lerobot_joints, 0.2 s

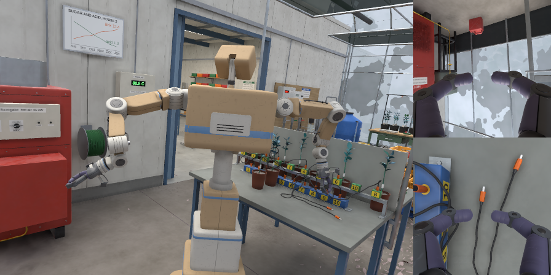R joints -16 96 -46 102 -46 -16 -31, 52 -624 90, -27 -23 -94, -66 75 0, 24, tips 0 -21 130, 0 20 131. L joints -66 64 -72 88 72 -66 65, -276 680 170, -18 84 -51, -98 -21 0, 25, tips 0 21 130, 0 -20 131. Torso joints 637. Base. Camera -1376 177 625, 98 -6 -18, -4 -100 9
{"right_j1.pos": -15.9, "right_j2.pos": 95.6, "right_j3.pos": -45.6, "right_j4.pos": 101.8, "right_j5.pos": -45.9, "right_j6.pos": -16.2, "right_j7.pos": -30.8, "right_grip.pos": 19, "right_thumb_x.pos": 0.0, "right_thumb_y.pos": -21.1, "right_thumb_z.pos": 130.3, "right_index_x.pos": 0.0, "right_index_y.pos": 20.0, "right_index_z.pos": 130.7, "left_j1.pos": -66.2, "left_j2.pos": 64.1, "left_j3.pos": -72.5, "left_j4.pos": 87.6, "left_j5.pos": 72.2, "left_j6.pos": -66.4, "left_j7.pos": 64.9, "left_grip.pos": 20, "left_thumb_x.pos": 0.0, "left_thumb_y.pos": 21.0, "left_thumb_z.pos": 130.4, "left_index_x.pos": 0.0, "left_index_y.pos": -20.4, "left_index_z.pos": 130.6, "t1.pos": 637.4, "forward.pos": 0.0, "left.pos": 0.0, "turn_left.pos": 0.0}

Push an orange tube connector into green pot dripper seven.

{"right_j1.pos": -6.8, "right_j2.pos": 76.7, "right_j3.pos": -36.4, "right_j4.pos": 95.0, "right_j5.pos": -77.4, "right_j6.pos": -37.5, "right_j7.pos": -30.0, "right_grip.pos": 20, "right_thumb_x.pos": 0.0, "right_thumb_y.pos": -21.1, "right_thumb_z.pos": 130.5, "right_index_x.pos": 0.0, "right_index_y.pos": 20.7, "right_index_z.pos": 130.8, "left_j1.pos": -66.2, "left_j2.pos": 64.1, "left_j3.pos": -72.5, "left_j4.pos": 87.6, "left_j5.pos": 72.2, "left_j6.pos": -66.4, "left_j7.pos": 64.9, "left_grip.pos": 20, "left_thumb_x.pos": 0.0, "left_thumb_y.pos": 21.1, "left_thumb_z.pos": 130.6, "left_index_x.pos": 0.0, "left_index_y.pos": -21.1, "left_index_z.pos": 130.5, "t1.pos": 637.3, "forward.pos": 0.0, "left.pos": 0.0, "turn_left.pos": 0.0}
